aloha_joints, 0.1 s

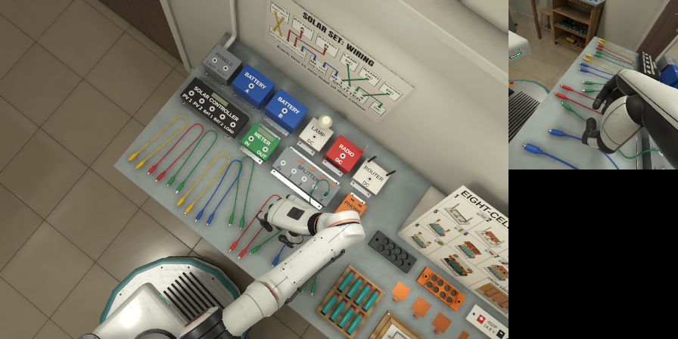R joints 8 37 80 -7 108 -141, 568 11 55, -31 -10 -95, -13 99 -6, 10, tips 25 44 155, 25 90 157, 9 61 105, -14 57 94, -30 55 85. Torso joints 431. Base. Camera 496 43 1404, 12 11 -99, 71 -70 1
[0.148, 0.653, 1.393, -0.127, 1.893, -2.462, 0.08, 0.025, 0.044, 0.155, 0.025, 0.090, 0.157, 0.009, 0.061, 0.105, -0.014, 0.057, 0.094, -0.030, 0.055, 0.085, 0.431, 0.000, 0.000, 0.000]

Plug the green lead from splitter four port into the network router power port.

[0.166, 0.713, 1.363, -0.132, 1.958, -2.489, 0.08, 0.025, 0.044, 0.155, 0.025, 0.090, 0.156, 0.009, 0.062, 0.106, -0.014, 0.057, 0.094, -0.030, 0.055, 0.085, 0.431, 0.000, 0.000, 0.000]
